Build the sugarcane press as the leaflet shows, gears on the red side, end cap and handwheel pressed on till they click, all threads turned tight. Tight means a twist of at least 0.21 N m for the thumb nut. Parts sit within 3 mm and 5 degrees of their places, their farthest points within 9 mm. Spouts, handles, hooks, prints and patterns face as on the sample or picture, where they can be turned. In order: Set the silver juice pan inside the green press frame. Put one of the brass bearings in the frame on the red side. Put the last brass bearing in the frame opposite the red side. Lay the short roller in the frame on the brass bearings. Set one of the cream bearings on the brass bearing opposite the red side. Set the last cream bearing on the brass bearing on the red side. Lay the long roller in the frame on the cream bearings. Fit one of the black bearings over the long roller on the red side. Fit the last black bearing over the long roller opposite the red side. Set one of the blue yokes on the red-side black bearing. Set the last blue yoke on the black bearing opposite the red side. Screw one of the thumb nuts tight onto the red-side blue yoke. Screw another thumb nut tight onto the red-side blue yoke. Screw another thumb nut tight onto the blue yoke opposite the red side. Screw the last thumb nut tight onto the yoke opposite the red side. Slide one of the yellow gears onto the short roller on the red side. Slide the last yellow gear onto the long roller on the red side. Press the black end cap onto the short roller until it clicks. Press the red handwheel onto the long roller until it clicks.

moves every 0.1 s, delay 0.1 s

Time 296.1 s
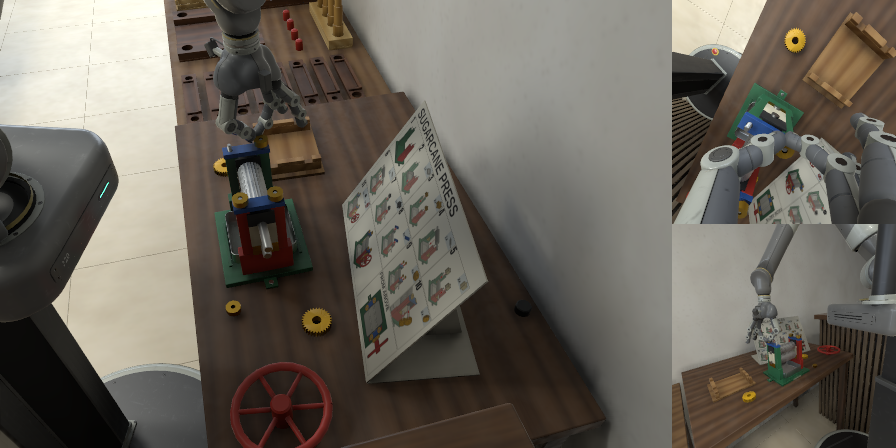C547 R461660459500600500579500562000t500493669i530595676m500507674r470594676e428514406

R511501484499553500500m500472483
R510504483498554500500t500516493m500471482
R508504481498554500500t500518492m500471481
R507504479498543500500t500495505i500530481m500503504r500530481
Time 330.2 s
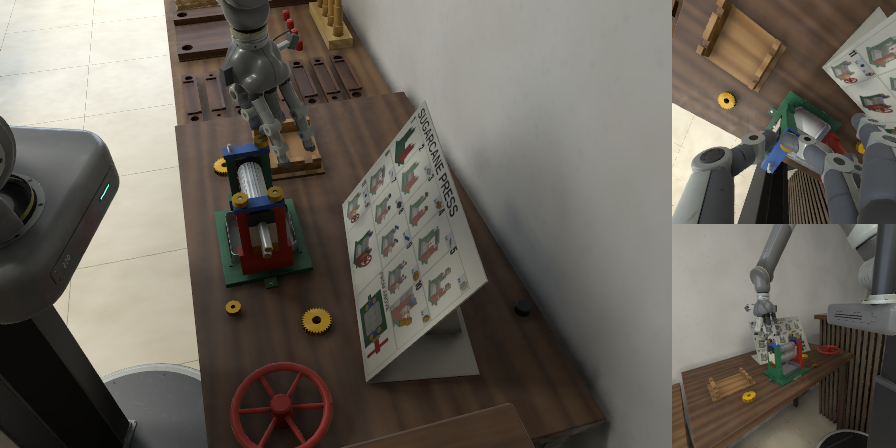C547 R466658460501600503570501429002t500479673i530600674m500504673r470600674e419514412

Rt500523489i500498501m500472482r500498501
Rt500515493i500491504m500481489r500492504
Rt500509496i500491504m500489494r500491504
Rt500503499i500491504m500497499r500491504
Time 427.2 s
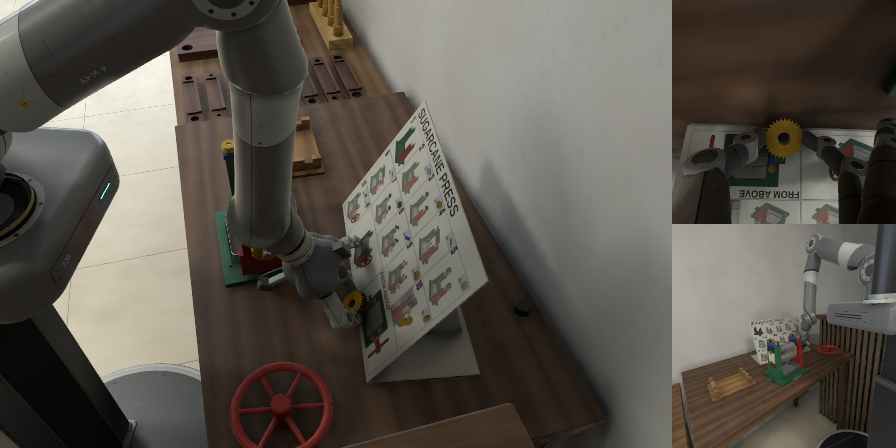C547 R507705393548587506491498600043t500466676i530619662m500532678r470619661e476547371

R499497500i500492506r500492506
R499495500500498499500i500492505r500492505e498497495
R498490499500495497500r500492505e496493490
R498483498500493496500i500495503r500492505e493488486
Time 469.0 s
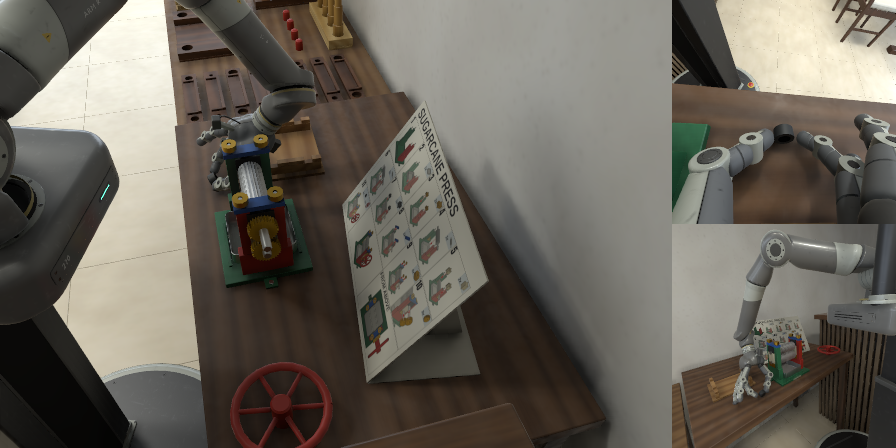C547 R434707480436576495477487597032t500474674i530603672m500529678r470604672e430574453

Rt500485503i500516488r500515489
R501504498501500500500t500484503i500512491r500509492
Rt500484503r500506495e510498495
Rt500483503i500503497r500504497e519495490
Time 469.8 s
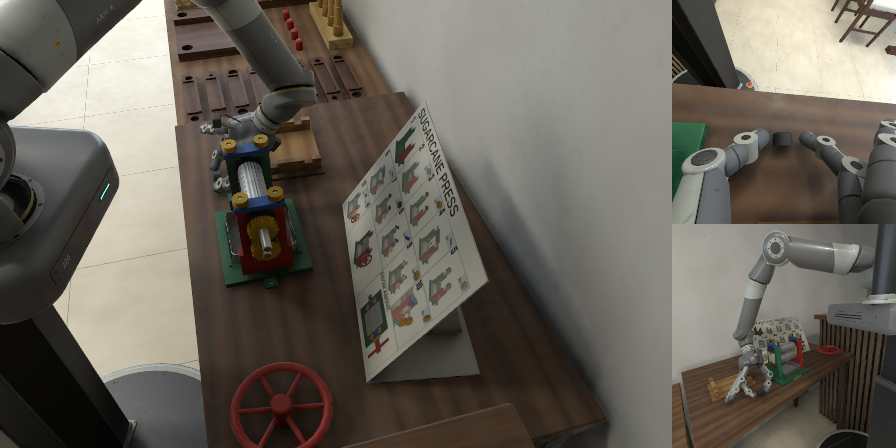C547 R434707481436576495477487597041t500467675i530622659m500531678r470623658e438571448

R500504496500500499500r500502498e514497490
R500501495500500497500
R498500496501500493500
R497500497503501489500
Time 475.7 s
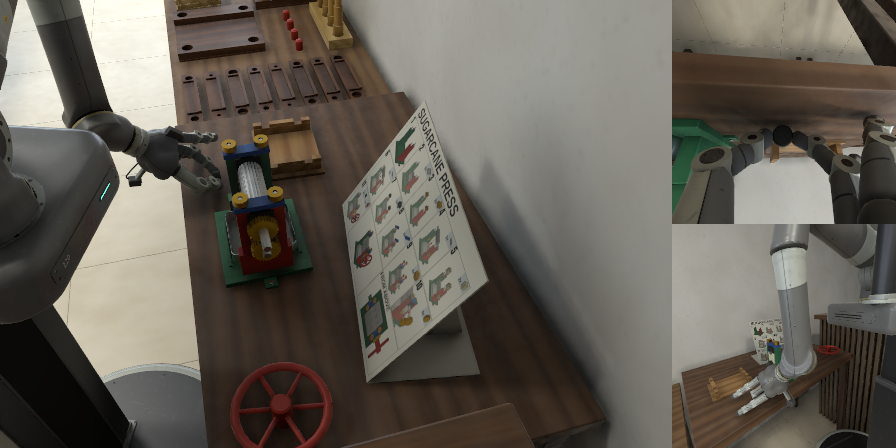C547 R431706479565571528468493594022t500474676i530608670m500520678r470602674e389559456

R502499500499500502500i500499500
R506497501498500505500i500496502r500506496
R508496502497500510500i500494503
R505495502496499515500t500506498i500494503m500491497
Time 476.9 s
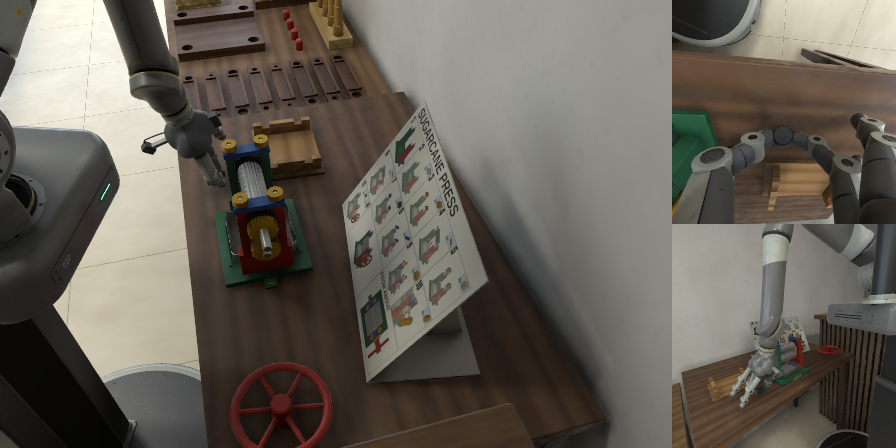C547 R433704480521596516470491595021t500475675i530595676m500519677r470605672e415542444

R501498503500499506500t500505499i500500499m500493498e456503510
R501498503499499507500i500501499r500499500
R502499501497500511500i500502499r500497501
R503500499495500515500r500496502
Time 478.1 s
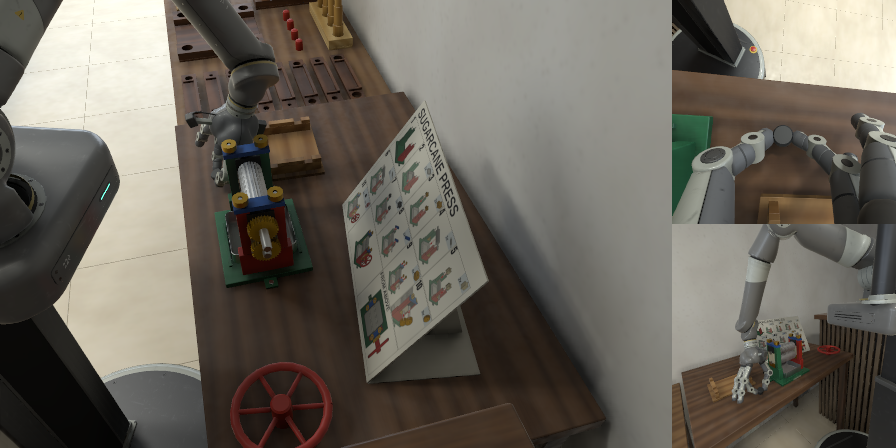C547 R435705481459591498473489596021t500475676i530596676m500519678r470595676e419558452

R502505500496499515500
R501504500497499512500
R500503500499500507500t500508497i500499500m500487495
R500503500t500504499m500492498
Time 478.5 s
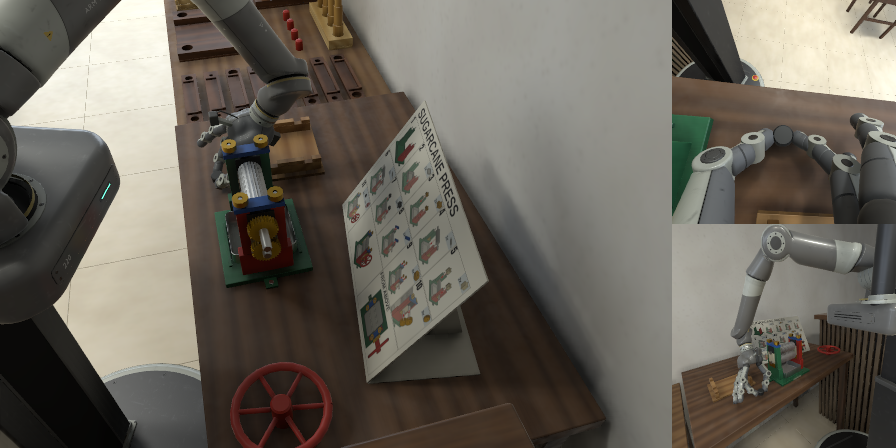C547 R436706481440579492473490596021t500475675i530595676m500520678r470594676e433570451

Ri500501499r500501500
R500500500500500500500t500505499i500502499m500491497r500502499
hold
Rt500505499i500502499m500492497
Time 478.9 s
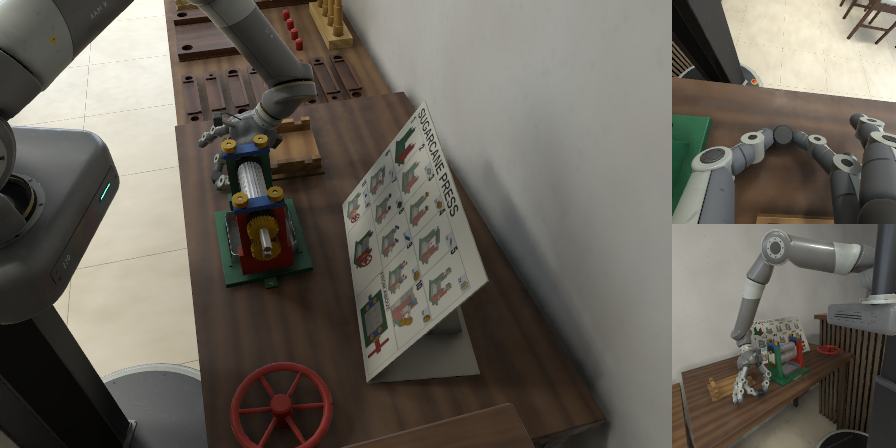C547 R436707481438578492474489596022t500475676i530595676m500520678r470595676e434572451

Rt500506498m500490496
R499500500501500496500t500505499m500492497
R498500500502501490500
R497500499503501485500t500506498m500490496
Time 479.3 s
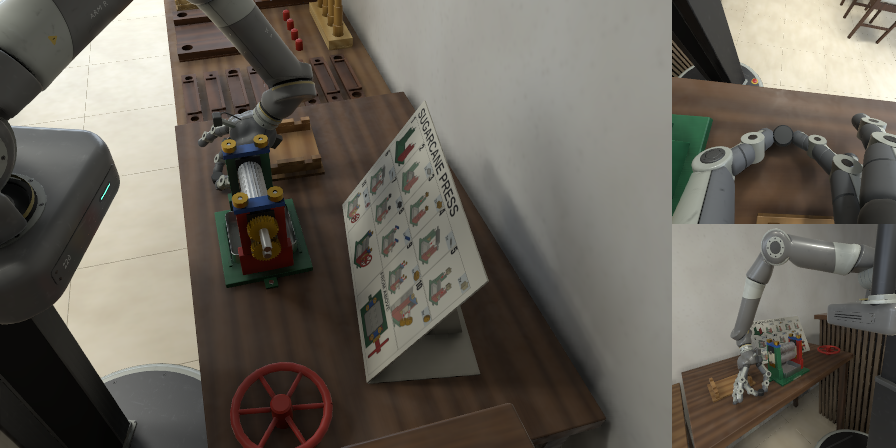C547 R436707481440579492474490596022t500475676i530597675m500520678r470596675e433571451

R497500499503501482500t500507498i500499501m500488496r500499501
R498500499502500484500t500508497m500486495
R499501500501500488500t500509497i500498501m500484494
R500501500501500493500t500510497m500483494
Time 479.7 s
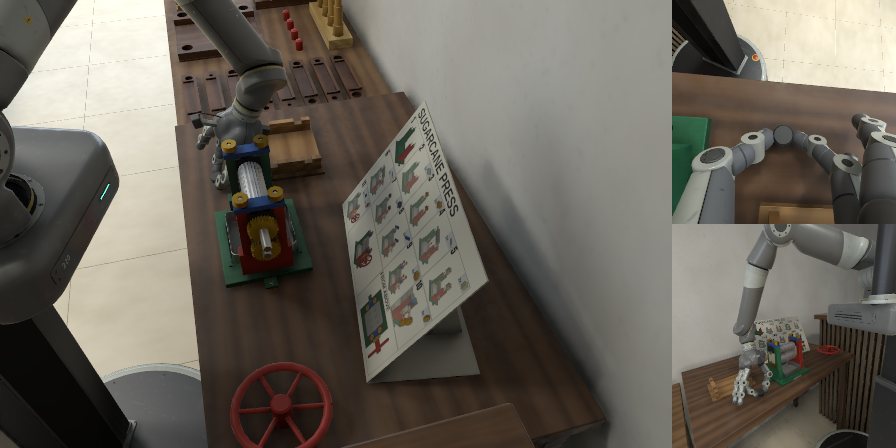C547 R435707481460591496473492596021t500475675i530596676m500520678r470596676e419561453

Rm500482493r500499500
hold
hold
Rt500508497m500485494
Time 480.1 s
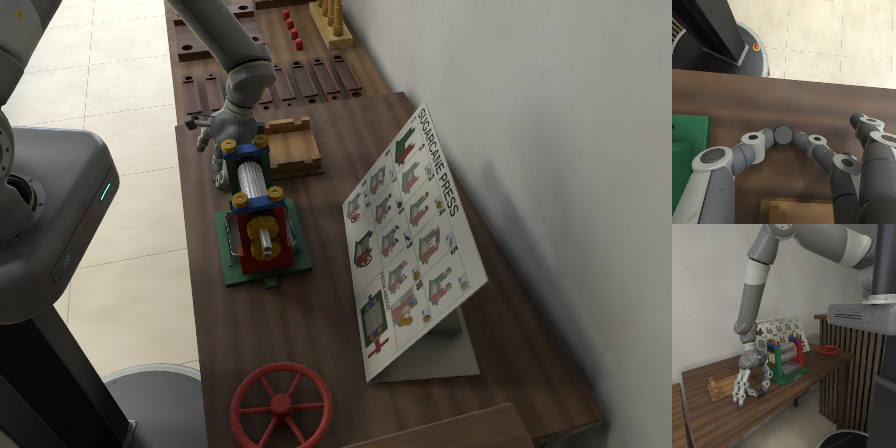C547 R435707481465594496473494596021t500476675i530595676m500520678r470595676e415559453

Rt500504499m500493498
Rt500499500m500501500
Rt500498500m500502500
Rt500496500m500502500
Rt500495500m500503499
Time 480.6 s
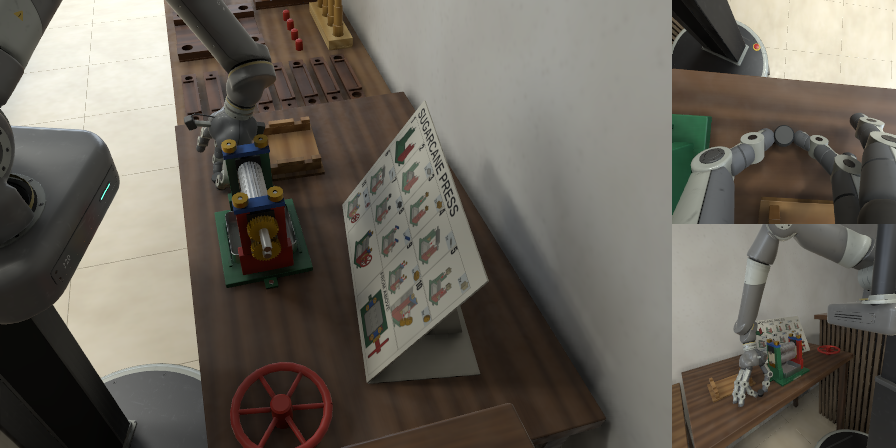C547 R435707481465594496473494596024t500475675i530595676m500522678r470595676e415559453

Rt500491501i500512494m500508500r500512494
Rt500490501i500517491r500520489
Rt500489501i500520488
Rt500490501i500516489m500502500r500516489
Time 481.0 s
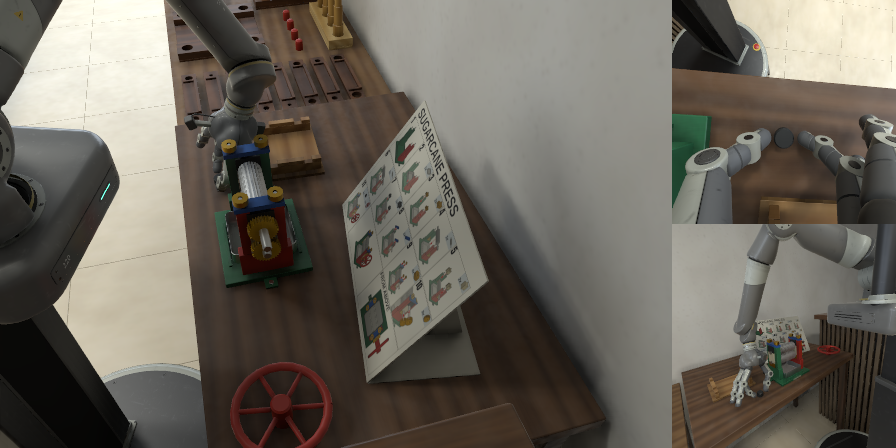C547 R435707481465594496473493596037t500469675i530607670m500529678r470608669e415559453

Rt500492501i500513490r500512491
R499500499500500499500t500493501i500509493r500509492
R499498499500500496500i500506495r500506495
R498496499502500491500t500496501
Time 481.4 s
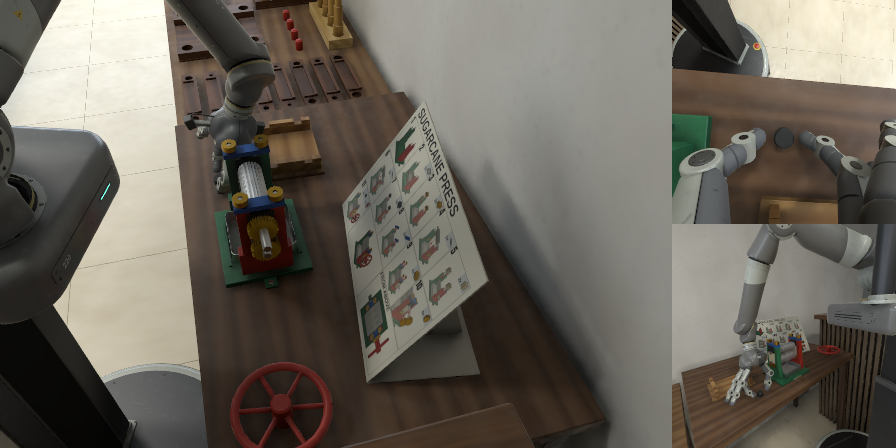C547 R435707481467594496473494596045t500462676i530623658m500530678r470622659e414558453

R497495499504500486500t500503501
R496494500505500483500t500506500i500502498
R496496499506500481500t500507500
R496498499506500481500
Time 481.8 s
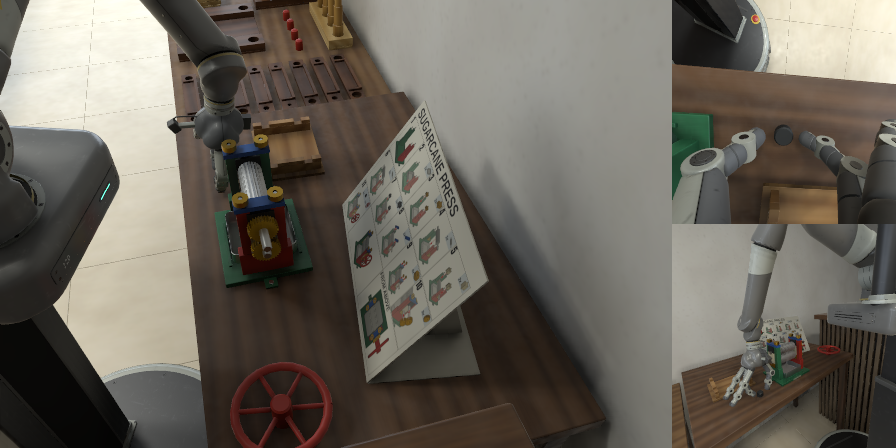C547 R434705481484599501472494596045t500462676i530623659m500530678r470625657e403552452

R496499499505500481500
R497499499505500483500
R497500499504499486500
R499500498502499492500
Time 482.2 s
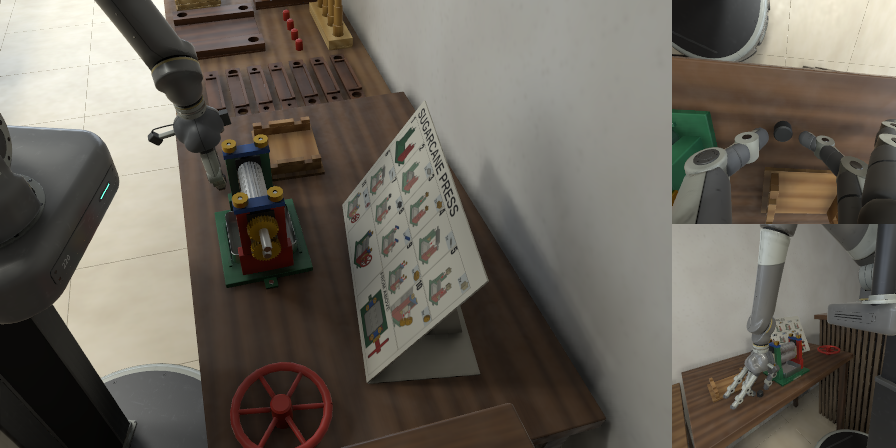C547 R434704480513599510470494595040t500467676i530623659m500530678r470625657e391547450

hold
hold
R500504501500500499500
R500507502499501499500
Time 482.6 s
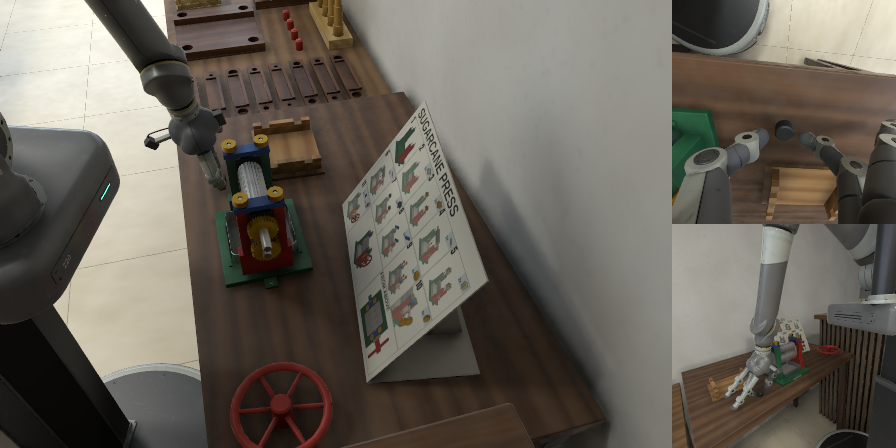C547 R434705480518598511469495595040t500467676i530623659m500530678r470625657e389546450

R500507502499501499500
R500505501
R501502500
hold
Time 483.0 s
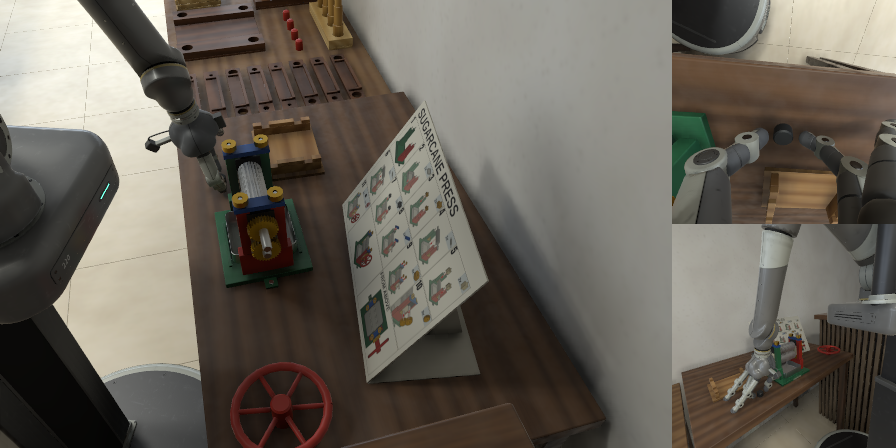C547 R434707481519598510470496595040t500467676i530623659m500530678r470625657e386549451

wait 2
R500502501t500499500
hold
R500502501
hold
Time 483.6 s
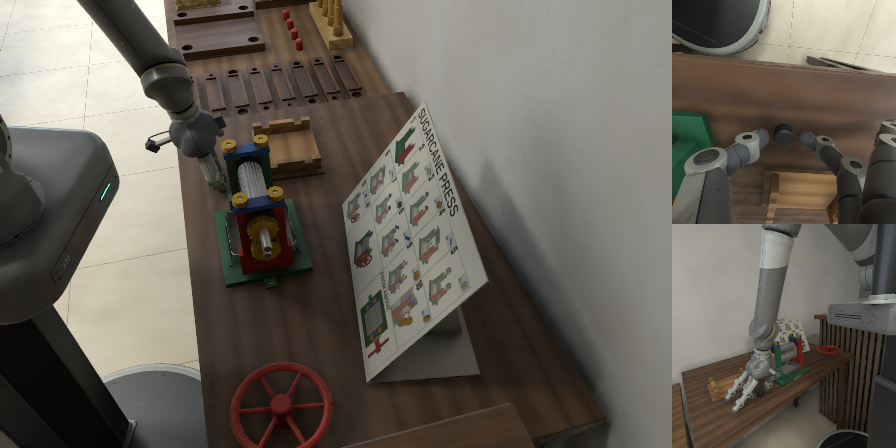C547 R434707480519598509470497595039t500468676i530623659m500530678r470625657e385550452

hold
Rt500504500i500502498m500495500
hold
Rm500495500
Rt500504500m500495500
R500502502t500504500m500495500
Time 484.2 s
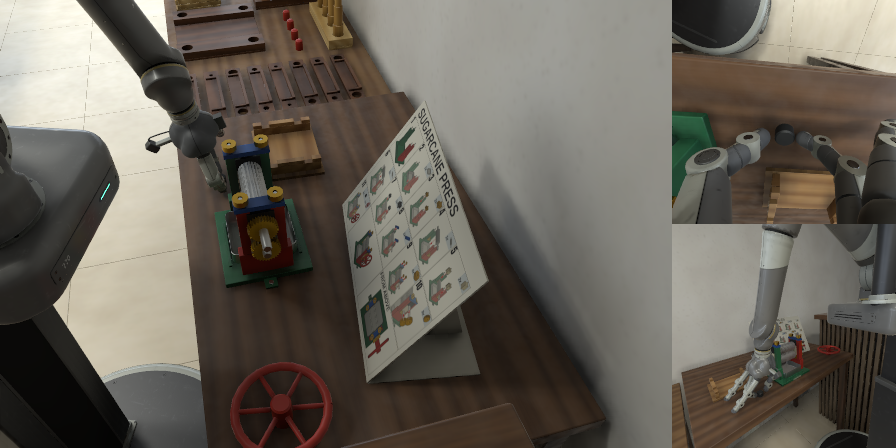C547 R434707480519598509470497595034t500469676i530622660m500527678r470625657e385550452

Rt500504500m500495500
Rt500504500m500495500
Rt500504500m500495500
Rt500504500m500499500
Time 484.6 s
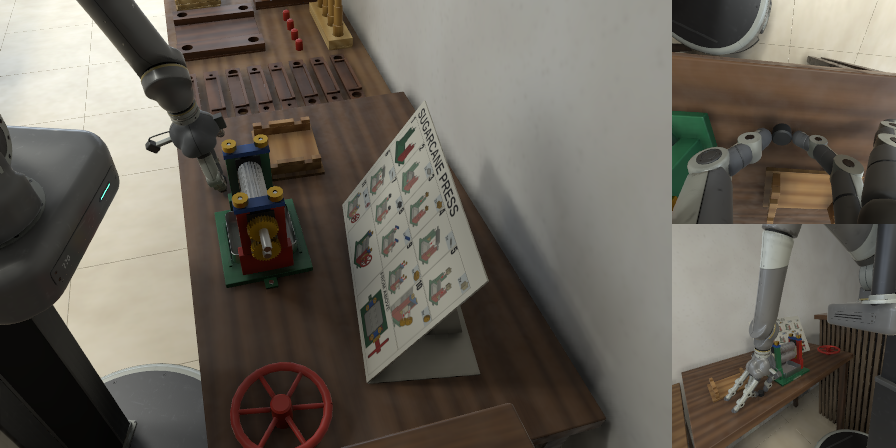C547 R434707480519598509470497595026t500471676i530622660m500521678r470625657e385550452

Rt500505499i500502498m500492497r500498502
Rt500511496i500498501m500484493r500493506
Rt500516495i500494505m500477490
Ri500493506m500479491r500493506
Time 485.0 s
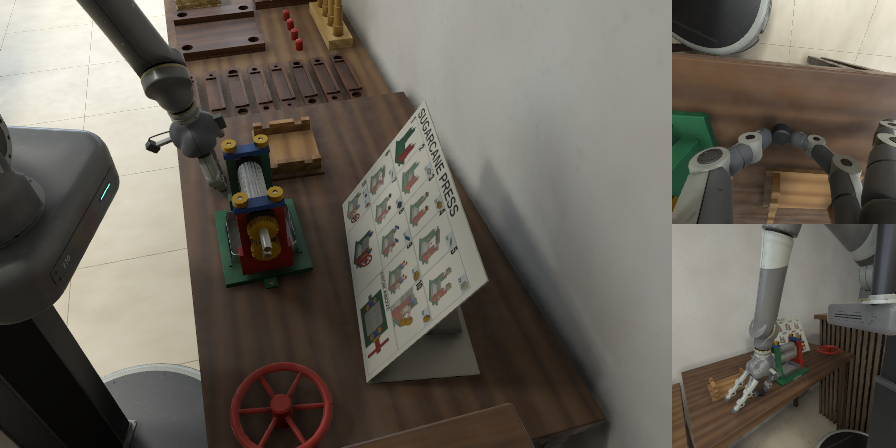C547 R434707480520598509470497595023t500472676i530620661m500518677r470623659e385550452

R499501502i500494504r500492506
R499499502t500515495i500495504r500492506
R500496502i500495503r500492506
R500494501t500513496i500493504m500483493r500492505
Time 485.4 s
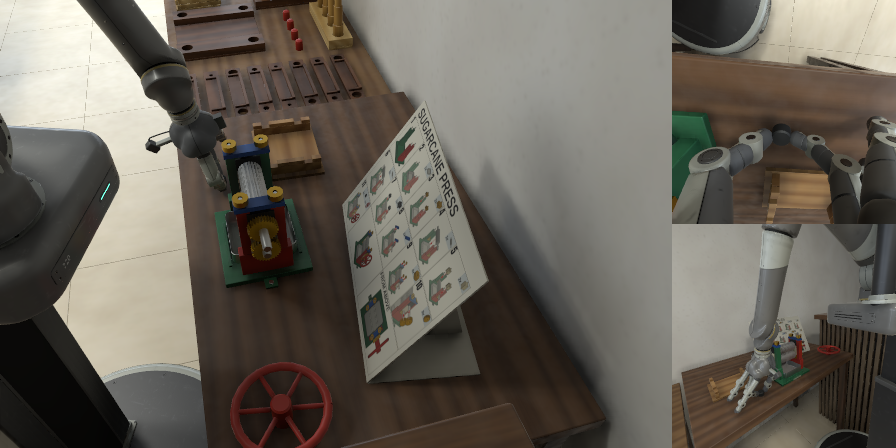C547 R434707480519598509470497595022t500473675i530611668m500518677r470613666e385550451

R500496500t500508498m500490497
Rt500506498i500494503m500492497r500497502
Ri500494503r500496502
Ri500494503m500491497r500496502
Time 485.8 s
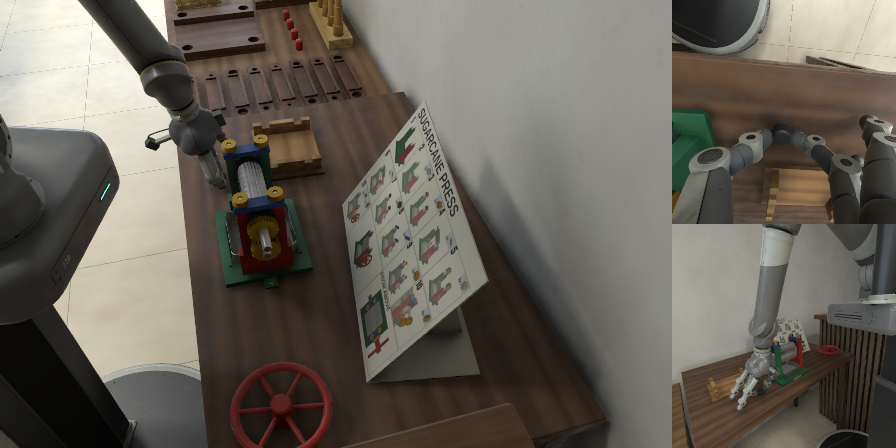C547 R434706481519598510470496595023t500473675i530604672m500518678r470606671e385548451

R500497499500500501500i500494503r500497501
R499493499500501502500r500497501
R499479499499505505500i500496501r500496502e489490493
R499460497497511510500r500495502e494476484
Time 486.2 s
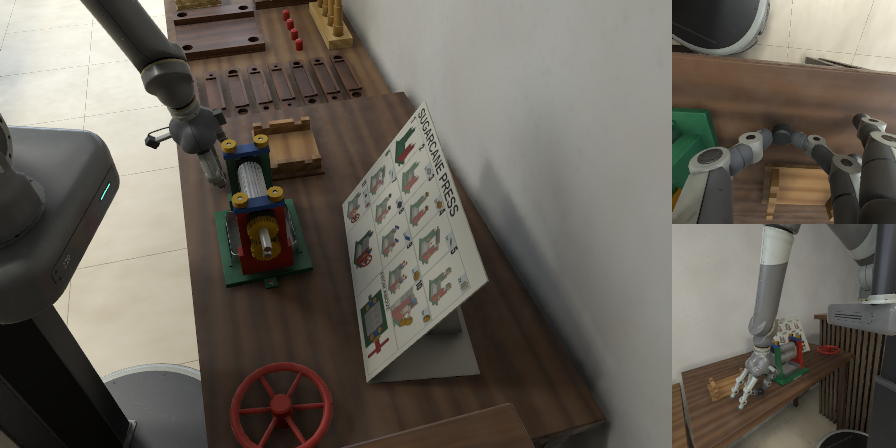C547 R434704481518598510471496596023t500473675i530597675m500519678r470601673e385547450

R501447492497515515500t500507498m500489496r500495502e514463476
R506445487497517517500t500509497m500487495e532458470
R509447484498518518500t500510497m500485494r500498501e536462469
R510450481499518518500t500512496m500483493e532468469
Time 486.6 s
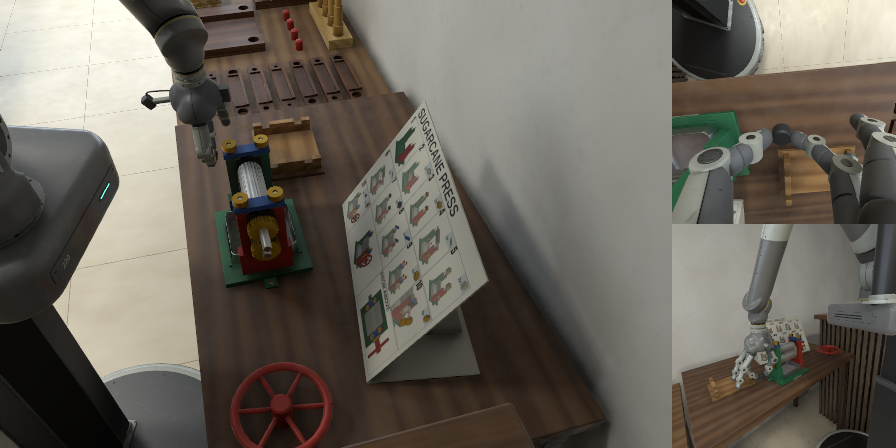C547 R433684478500600505491495599023t500473675i530594676m500519677r470596676e390533440

R511453477500517518500t500513496m500481493
R514458474501517518500t500515495m500479491
R516463472502517518500
R516467470503516518500
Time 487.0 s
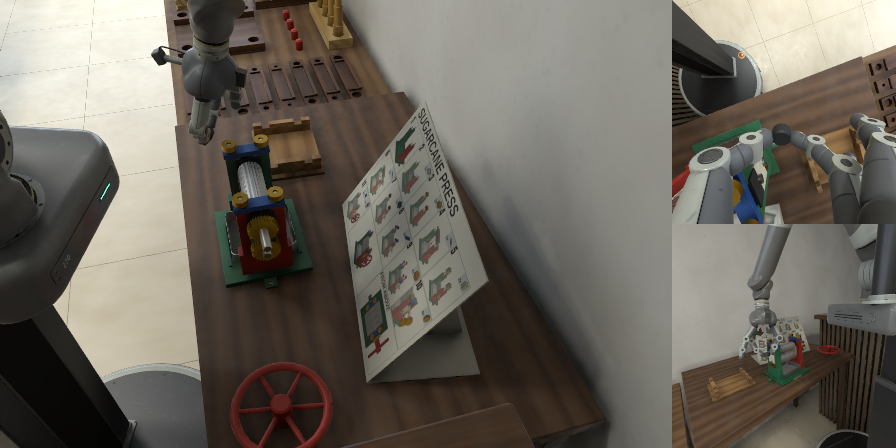C547 R438663468476597509519495598022t500473675i530594676m500518677r470595676e403520426

R516471469505516517500
R517475468506516515500
R517480466506515515500
R517483465506515514500
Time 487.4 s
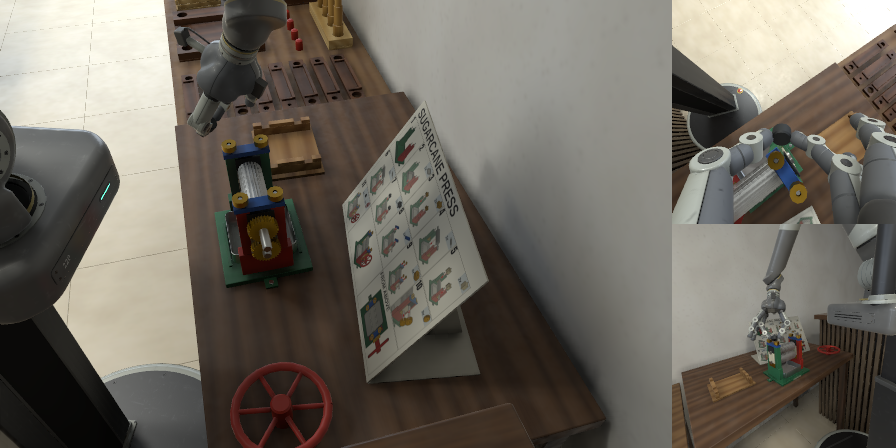C547 R444650455458588524543496590022t500473675i530594676m500518677r470595676e414514414

R517487465507514513500
R516490465508513512500
R515495464508513512500
R515498464508514511500
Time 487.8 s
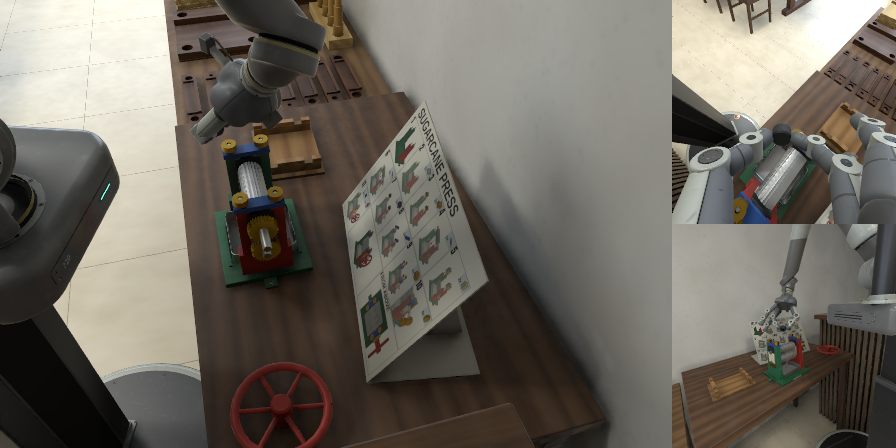C547 R451644440450575543562496578022t500473675i530594676m500518677r470595676e426514406

R514501464509513510500
R513503464509512509500e539517488
R512507464509512509500e541521486
R512510465510513509500e543524481
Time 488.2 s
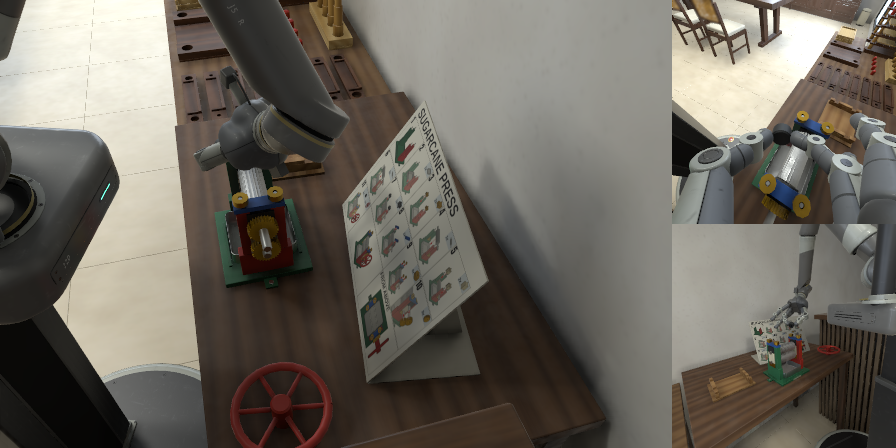C547 R457643427450562560575497566021t500473675i530594676m500518677r470595676e442519400

R511512465510513508500e545528476
R511515465510512507500
R511518466510511506500
R510521467510511505500
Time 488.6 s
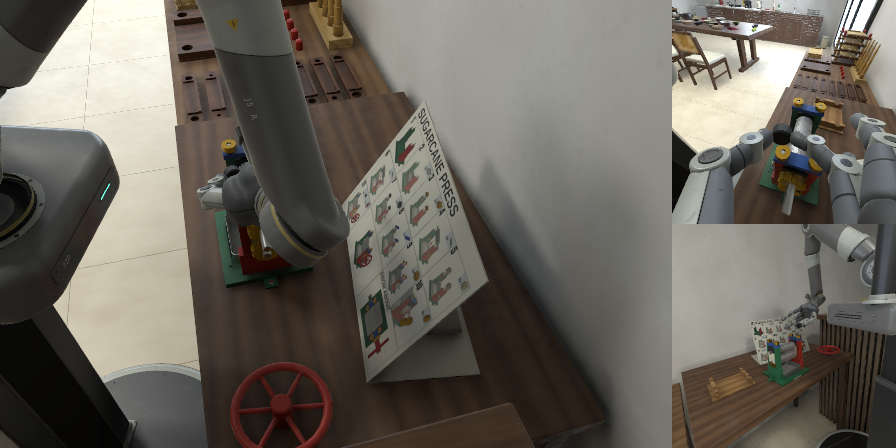C547 R463648410458543580588498548021t500473675i530594676m500518677r470595676e461531389

R510525469510512505500t500510497i500499501m500486495r500499500
R510528471510512505500t500508497m500489496
R511534474508509503500t500506498m500492498e528549462
R513542477505505502500e524552471
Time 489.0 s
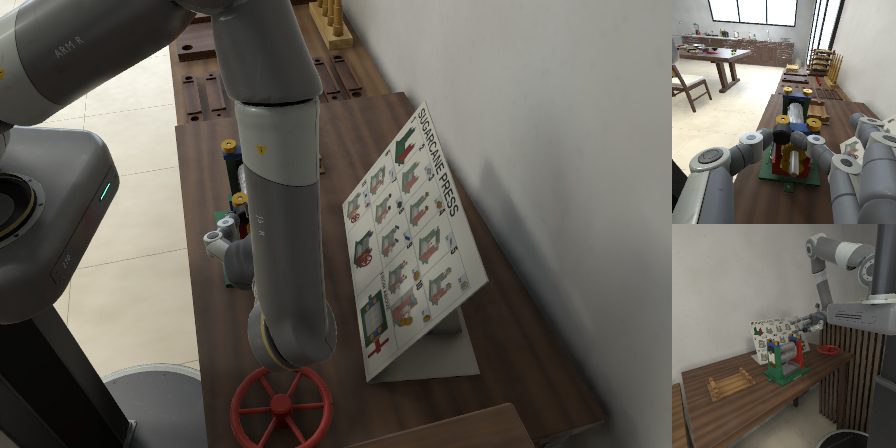C547 R467658396470527592595499531022t500473675i530594676m500518677r470594676e478549370

R513548486502503501500t500507498m500490497e519551481
R512551498i500501500r500501500e515550492
R508545509t500508497m500487495
R503533518t500510497m500485494
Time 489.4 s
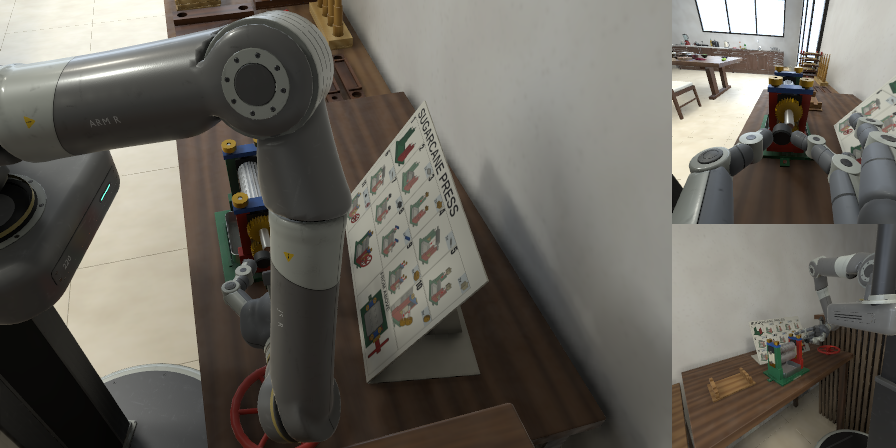C547 R473679390475521594597499526022t500473675i530594677m500519678r470594676e486572360

R499521520t500512496m500483493
R497510516t500513496m500481493
R498503510t500515495m500479491
R499500505t500512496m500483493
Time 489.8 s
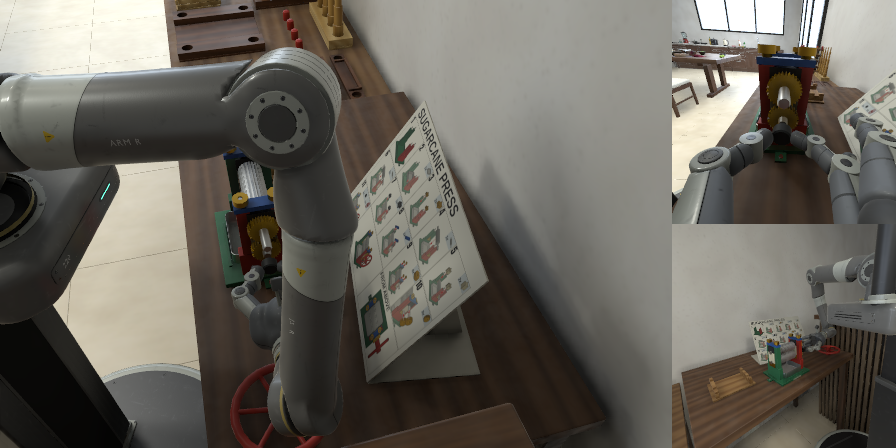C547 R473689397474521594597499526021t500473675i530595677m500518677r470595676e488581364

Rt500507498i500499500m500490497r500499500
R500500501t500506499m500492498
Rt500506498
Rm500491497
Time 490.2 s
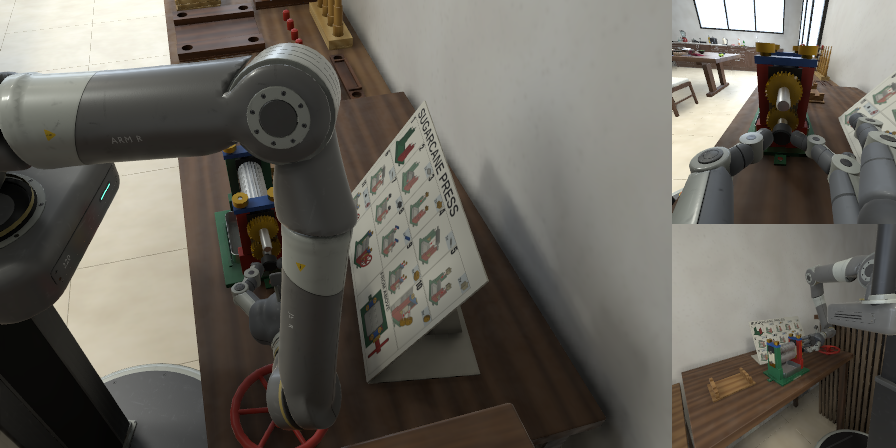C547 R473689399475522594597499526022t500473675i530594677m500518678r470594677e488581365

Rr500501500
R500499500500497500500
R501499502501493500500
R501500504501493501500
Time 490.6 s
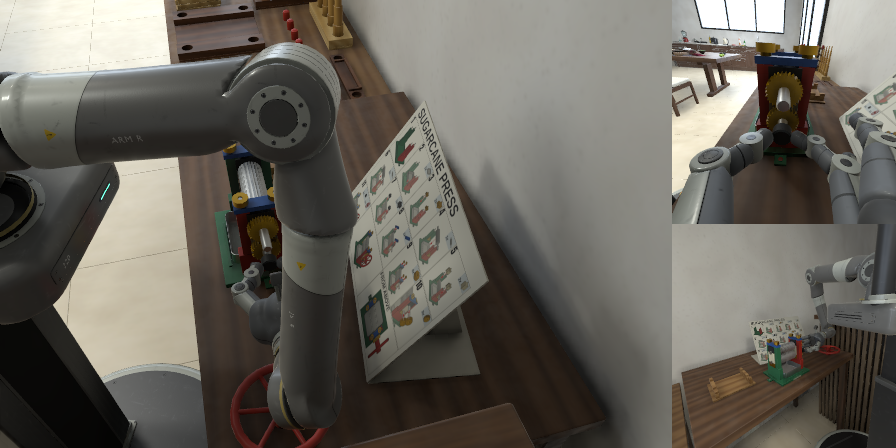C547 R473689399473522594596499528022t500473675i530594677m500519678r470595676e488580365

R500500504501496501500
R499499503
R499500503
R499500503
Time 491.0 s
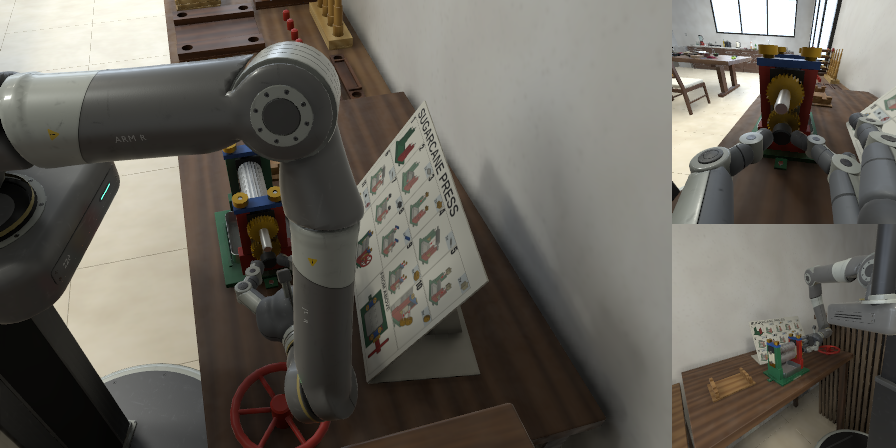C547 R473689400467520592594500534022t500473675i530594677m500519678r470595676e488581367

R499500504
R499500503
hold
hold
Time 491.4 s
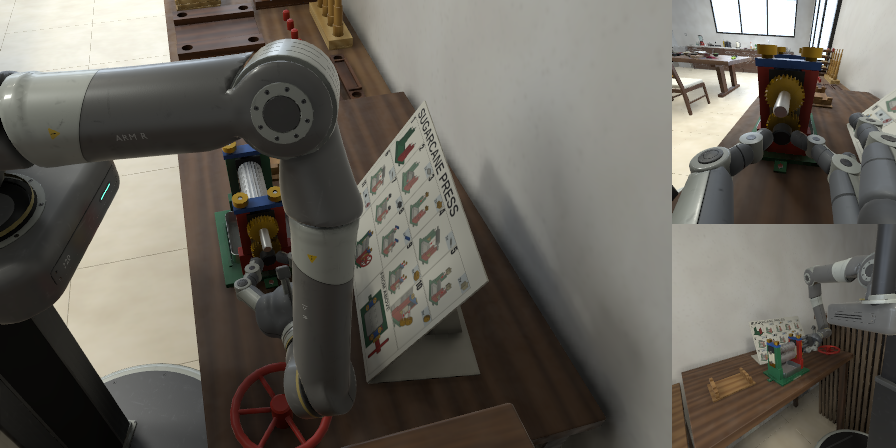C547 R473689402467520592594500534022t500473675i530594677m500519678r470595676e488581368

hold
Rt500510497i500503499m500485494r500502499
Rt500512496i500502499m500481492r500501499
Rt500513496m500481492
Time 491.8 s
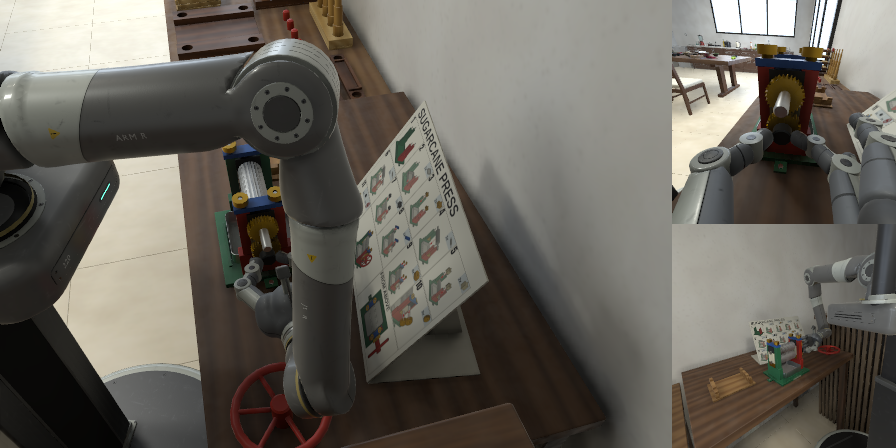C547 R473689402467520592594500534022t500473675i530594677m500518678r470595676e488581368

Rr500499500
Ri500499500m500482493
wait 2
R499500502
R499500504
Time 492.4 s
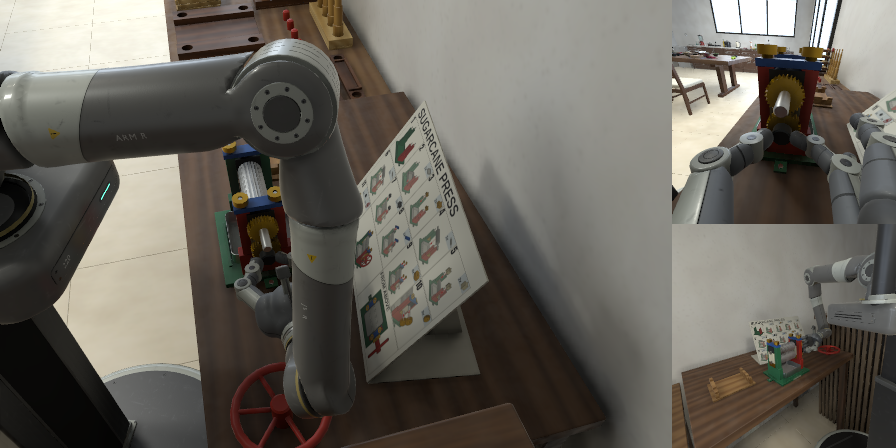C547 R473689402467520592594500534021t500474675i530594676m500517677r470595676e488581368

R499499506
R498499506
R497500507
R497500509t500516494m500477490
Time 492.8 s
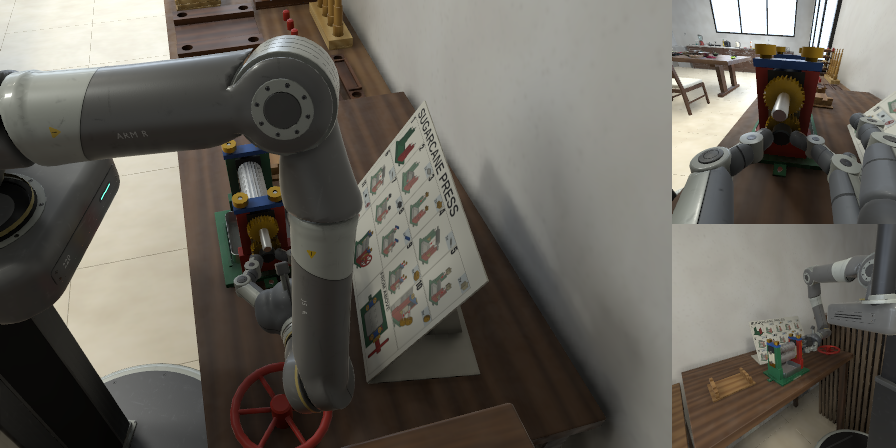C547 R472689404467520592594500534021t500474675i530594676m500518677r470595676e488581369

R497499511t500519493m500473488
R496499513t500522491m500469485e499498512
R496499515t500524491m500465482
R495499517t500527489m500461479
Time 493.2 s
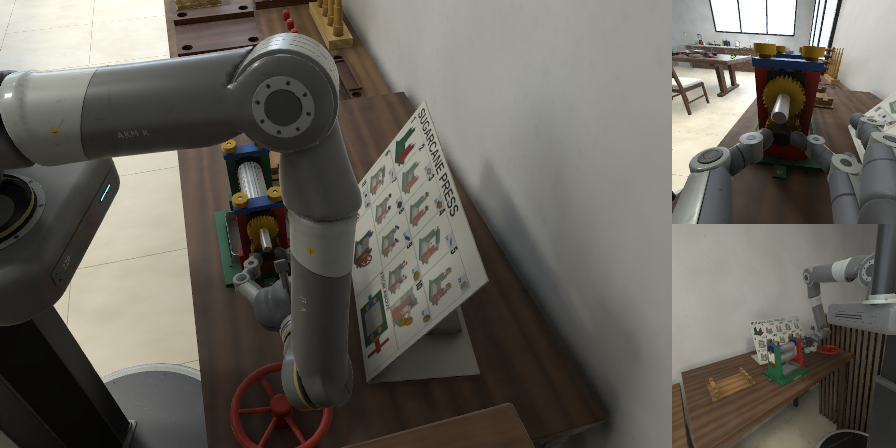C547 R472689405467521592594500534020t500474675i530594676m500517677r470595676e488581371

Rt500529488m500460478
R495499516
hold
hold
R497499509
